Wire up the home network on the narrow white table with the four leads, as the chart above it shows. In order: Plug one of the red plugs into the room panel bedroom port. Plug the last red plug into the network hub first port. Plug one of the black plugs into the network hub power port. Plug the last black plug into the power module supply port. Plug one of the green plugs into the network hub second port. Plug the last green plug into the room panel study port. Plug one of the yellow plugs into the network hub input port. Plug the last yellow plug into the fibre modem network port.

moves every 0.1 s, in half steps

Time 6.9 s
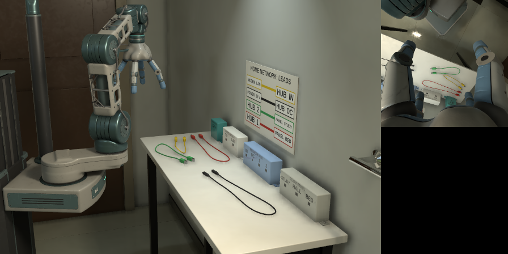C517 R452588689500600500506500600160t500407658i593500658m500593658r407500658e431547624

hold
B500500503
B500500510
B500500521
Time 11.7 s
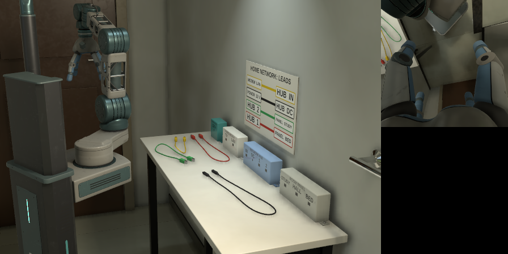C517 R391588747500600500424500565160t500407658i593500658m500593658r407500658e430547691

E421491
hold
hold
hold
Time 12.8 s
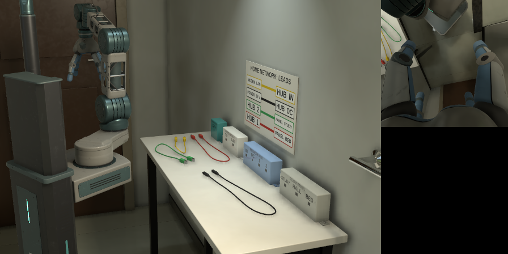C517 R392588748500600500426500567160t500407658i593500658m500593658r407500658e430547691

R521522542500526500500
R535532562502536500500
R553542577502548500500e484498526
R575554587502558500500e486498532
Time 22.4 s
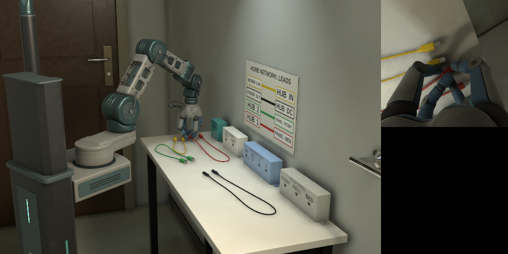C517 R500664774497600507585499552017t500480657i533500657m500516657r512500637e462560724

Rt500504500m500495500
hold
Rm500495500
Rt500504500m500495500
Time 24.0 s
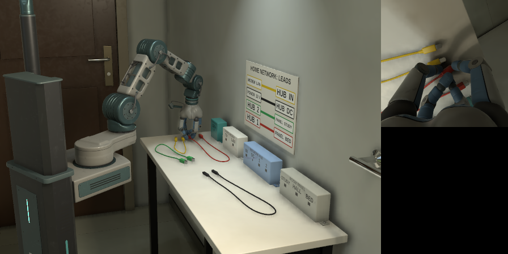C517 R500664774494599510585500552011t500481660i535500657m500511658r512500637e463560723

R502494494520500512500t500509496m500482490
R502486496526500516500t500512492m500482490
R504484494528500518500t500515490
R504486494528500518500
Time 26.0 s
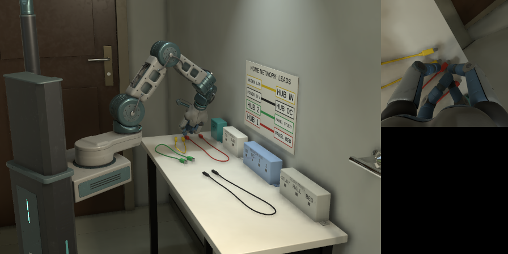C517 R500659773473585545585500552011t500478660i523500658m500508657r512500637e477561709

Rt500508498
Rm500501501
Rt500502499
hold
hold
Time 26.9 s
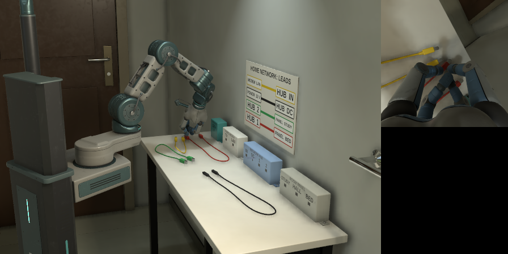C517 R500661773477589539585500552007t500484657i523500658m500509658r512500637e474560711

R498520500490502494500
R498516500494500496500
R500508500
Rt500501500
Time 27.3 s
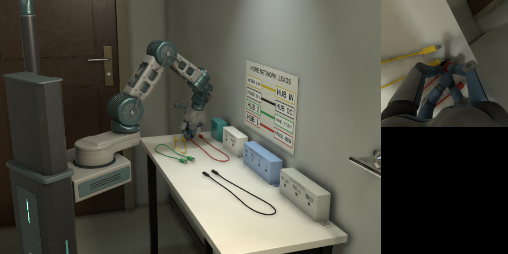C517 R500664773479591535585500552007t500484657i523500658m500509658r512500637e473561713

hold
Rt500501501
hold
R500502500t500493500i511500499m500506500
Rt500495499
Ri512500499
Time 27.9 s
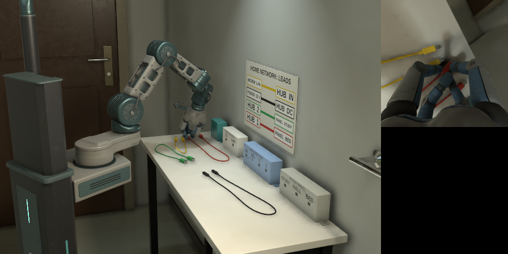C517 R500664773479591535585500552015t500480657i531500657m500514658r512500637e473561713

Ri515500500m500503500
Ri515500501
hold
hold
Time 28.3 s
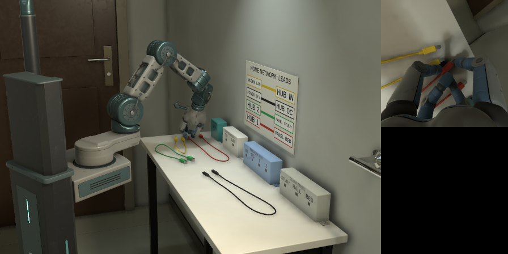C517 R500664773479591535585500552017t500480657i546500658m500516658r512500637e473561713

hold
hold
hold
Rt500504501m500504500
hold
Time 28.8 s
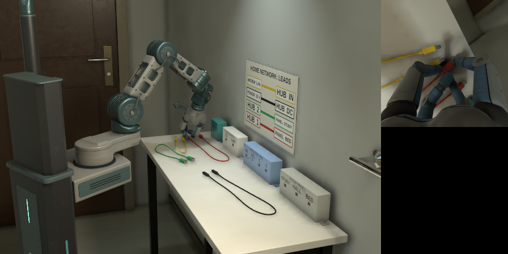C517 R500664773479591535585500552017t500481658i547500658m500517658r512500637e473561713

Rt500504500
hold
hold
hold
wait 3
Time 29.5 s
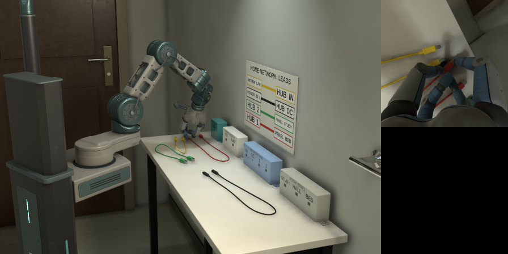C517 R500664773479591535585500552016t500484657i547500658m500520658r512500637e473561713

R496498500490502494500
R490498500480504490500
R486500504476504488500
R490502506478506486500
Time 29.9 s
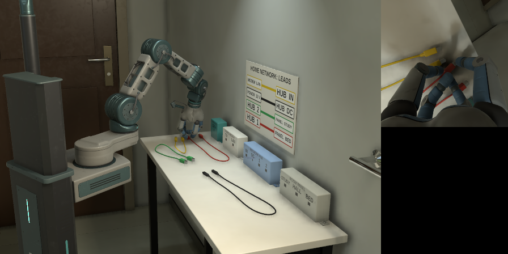C517 R498664773486596523587500550016t500484657i547500658m500520658r512500637e468559717

R492502508482504488500
R492502510484500492500
R496502510488500494500
R500502510492500494500
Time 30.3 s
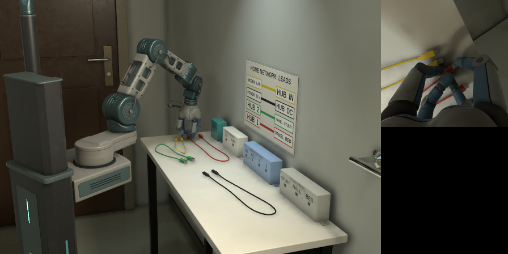C517 R497664775492599513587500549016t500484657i547500658m500520658r512500637e463560722

R504500508496500496500
R508498506
R510496504
R508494504
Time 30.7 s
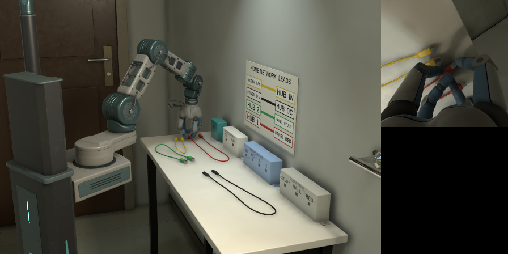C517 R499664776494599512587500549016t500484657i547500658m500520658r512500637e463560723

R508496504
R510496506
R510496506
R508496504
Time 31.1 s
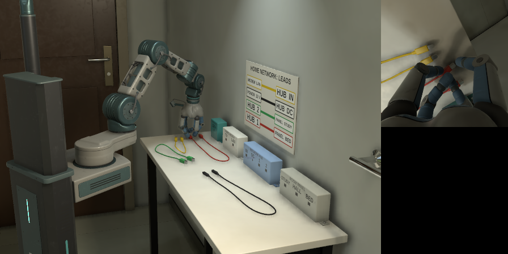C517 R501663778494599512587500549016t500484657i547500658m500520658r512500637e464561724

R510496504
R510496506
R508498506
R506498504
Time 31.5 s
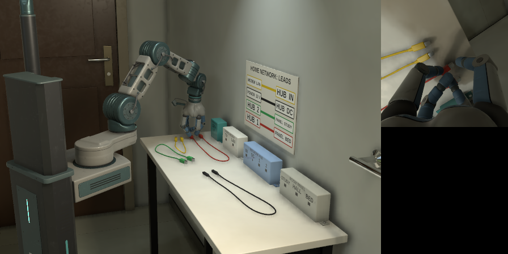C517 R503662779494599512587500549016t500484657i547500658m500520658r512500637e465562724

hold
R502500500
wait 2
Rt500494500m500496500
Rt500491500
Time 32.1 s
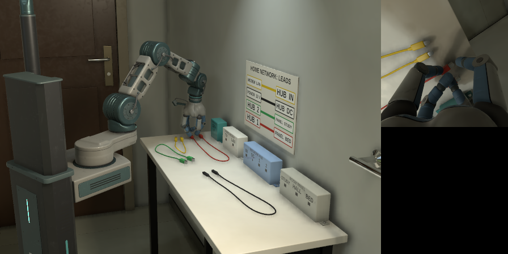C517 R503662779494599512587500549018t500482657i547500658m500518658r512500637e465562724

Rt500494500
Rt500499500
Rt500503500
hold
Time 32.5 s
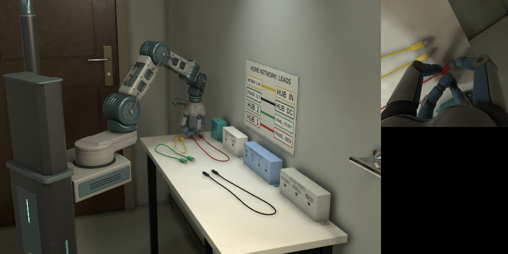C517 R503662779494599512587500549018t500479657i547500658m500516658r512500637e465562724

hold
hold
hold
R498502498500512500500
R496504494500522500500
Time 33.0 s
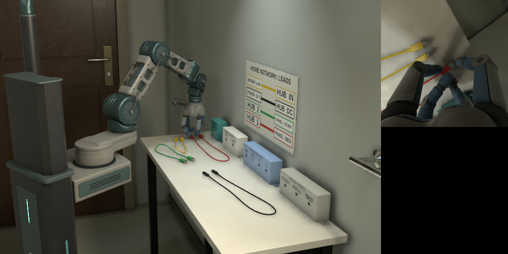C517 R503663779494599512589500546017t500480657i547500658m500516658r512500637e465562724

R494506494500524502500
R496508494500522500500
R496508494500514500500
R496506498
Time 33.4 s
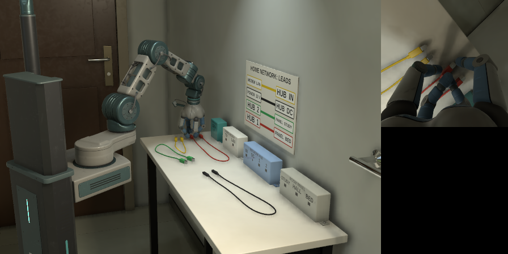C517 R502664777496599513595500532017t500480657i547500658m500516658r512500637e464561724

R494502498
R490500496
R490496496
R490494498
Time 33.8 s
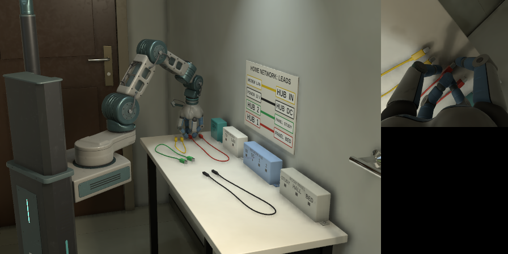C517 R500664777496599513595500532017t500480657i547500658m500516658r512500637e463561723

R490496498
R490496496
R490496496
R490496496
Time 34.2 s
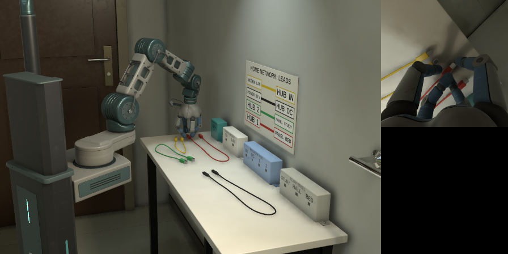C517 R498663776496599513595500532017t500480657i547500658m500516658r512500637e461559723

R490496498
R490496498
R490498496
R492498496
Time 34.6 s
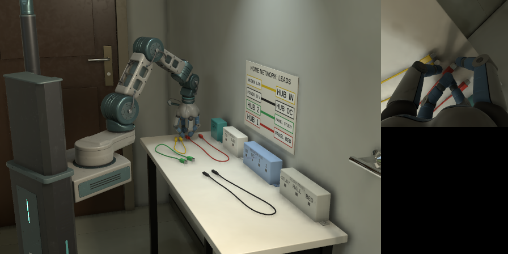C517 R496662775496599513595500532016t500480657i547500658m500516658r512500637e459558722

hold
hold
hold
Ri486500500
hold
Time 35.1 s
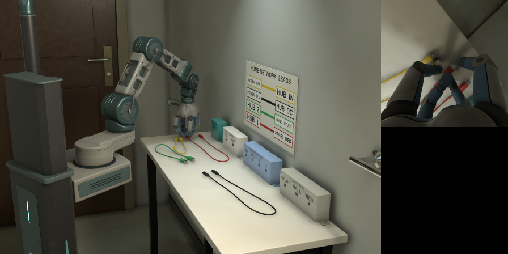C517 R496662775496599513595500532017t500480657i547500658m500516658r512500637e459558722

hold
hold
hold
hold
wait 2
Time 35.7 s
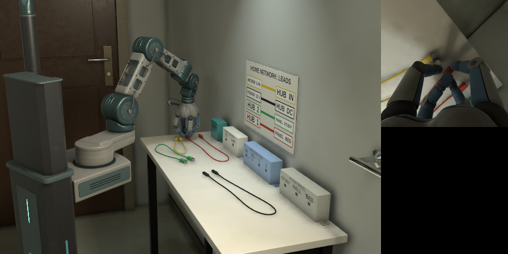C517 R496662775495599513595500532017t500480657i533500658m500516658r512500637e459558722

hold
R504500502492500498500
R506500502484498496500
R504500504480498494500
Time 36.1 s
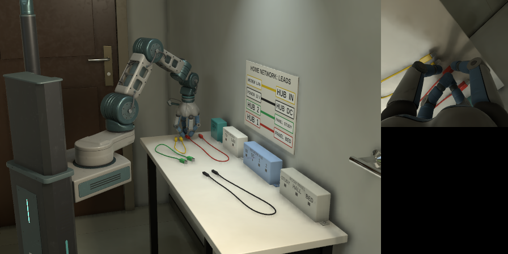C517 R497662775497600506595501533016t500480657i533500658m500516658r512500637e459559724

R506500504480498492500
R504502506484492494500
R504504504490488496500
R502508500500490500500
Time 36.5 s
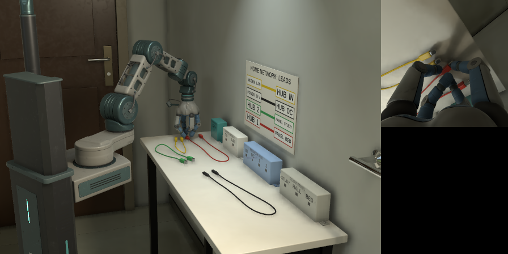C517 R498663776501600496592501538016t500480657i533500658m500516658r512500637e458562729

R502510500512494504500
R502510498516496506500i499500499
R502508498516498506500
R500506500
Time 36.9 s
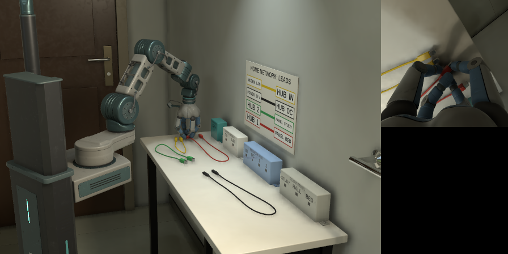C517 R498665776497600507591500541016t500480657i532500657m500516658r512500637e460561726

Ri499500500
hold
Ri500500502
Rt500504500m500495500
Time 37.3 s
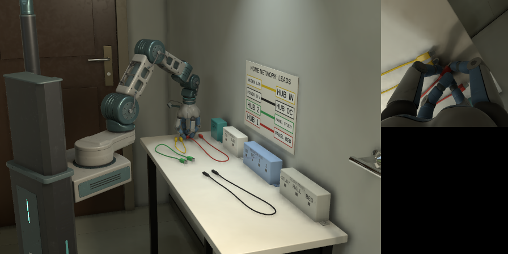C517 R498665776497600507591500541016t500480657i532500657m500516658r512500637e460561726

Ri501500502
Ri502500501m500495500
Rt500505500i503500501m500495500
Rt500506499i504500500m500494499
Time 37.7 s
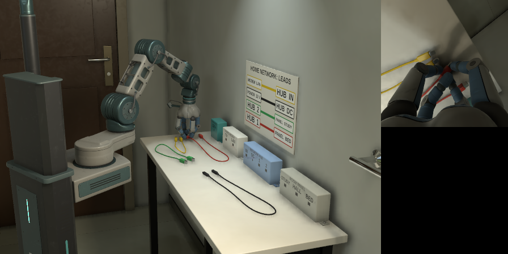C517 R498664776497600507591500541011t500483659i532500658m500513659r512500637e460561725

Rt500508498i504500499m500493498
Rt500509496i504500499m500490496
Rt500509495i503500499m500489495
Rt500508494i501500499
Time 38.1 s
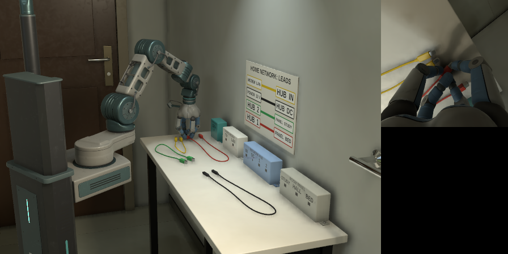C517 R498665776497600507591500541010t500484658i535500657m500513660r512500637e460561725

hold
Rt500500499i495500501m500496497
hold
Rt500501500
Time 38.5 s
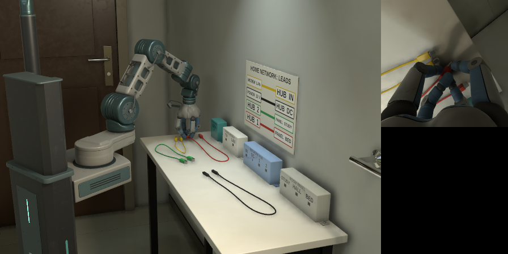C517 R498665776497600507591500541011t500482658i534500657m500513659r512500637e460561726

Rt500503500i495500501
R500502498502500502500t500505500
R502500498506500504500t500507499
R502498498512500506500t500508498i497500499
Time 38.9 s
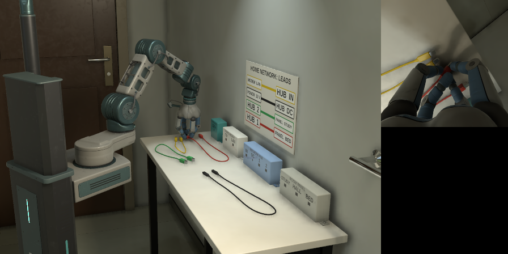C517 R498664776495599510591501541011t500484659i531500659m500514659r512500637e461560725

R502492496522500508500t500508496i499500498m500495497
R502488496528500512500t500507495i501500497
R504486494530500514500t500505494i504500497m500494497
R504484496530500514500
